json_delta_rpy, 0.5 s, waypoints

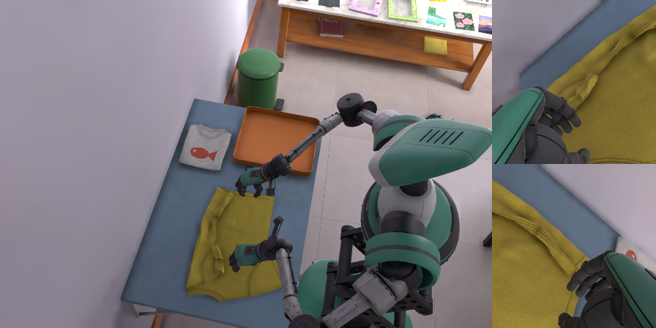R 493 -165 63, -2 1 -100, 100 0 -2, 30, tips 15 24 124, 21 69 125, 4 69 125, -13 69 122, -27 72 109. L 448 109 70, -2 0 -100, -100 -1 2, 30, tips 15 -25 124, 21 -69 126, 4 -69 125, -13 -70 122, -28 -72 109. Base. Camera 347 862 1705, 9 -57 -81, -98 -21 4

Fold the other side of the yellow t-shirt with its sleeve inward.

{"right": {"position": {"x": -76.1, "y": -8.8, "z": -16.1}, "rotation": {"roll": -0.1, "pitch": -0.8, "yaw": 0.1}, "thumb": {"thumb_x": 0.2, "thumb_y": 0.3, "thumb_z": 0.0}, "index": {"index_x": 0.0, "index_y": -0.5, "index_z": 0.0}, "middle": {"middle_x": 0.0, "middle_y": -0.5, "middle_z": 0.0}, "ring": {"ring_x": 0.0, "ring_y": 0.1, "ring_z": 0.0}, "little": {"little_x": 0.1, "little_y": -0.4, "little_z": 0.0}}, "left": {"position": {"x": -120.2, "y": 2.6, "z": -22.2}, "rotation": {"roll": 0.5, "pitch": -1.9, "yaw": 0.0}, "thumb": {"thumb_x": 0.1, "thumb_y": 0.3, "thumb_z": 0.0}, "index": {"index_x": 0.0, "index_y": -0.1, "index_z": 0.0}, "middle": {"middle_x": 0.0, "middle_y": -0.1, "middle_z": 0.0}, "ring": {"ring_x": 0.0, "ring_y": -0.1, "ring_z": 0.0}, "little": {"little_x": 0.0, "little_y": -0.2, "little_z": 0.0}}}
